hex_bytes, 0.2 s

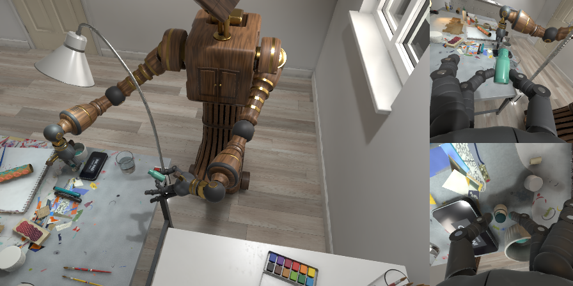R -676 1149 836, 0 100 0, -91 0 42, 28, tips 0 -25 144, 23 102 130, 0 21 146, -23 98 133. L -198 937 627, -88 25 41, 38 -16 91, 20, tips 0 21 144, 23 -78 145, 0 -18 146, -23 -88 141. Camera 1179, 1 76 65, 100 -1 0

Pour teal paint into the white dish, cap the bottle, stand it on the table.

800802863800800800B7C800800800800800800800800800800800800800800800800800800F4B800800800800800800800800800800800800
